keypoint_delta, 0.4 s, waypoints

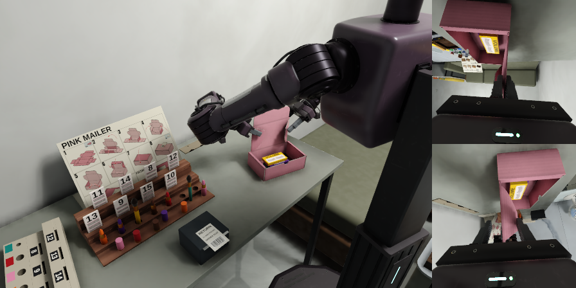R 294 671 1156, -74 57 -36, 44 0 -90, 55. L 166 668 1098, 76 57 32, -39 0 92, 7. Base. Camera 1606, -1 55 84, 100 1 0

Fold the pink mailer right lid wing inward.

R489498503504500485501500501 L501500500502500497498500505 B500500500
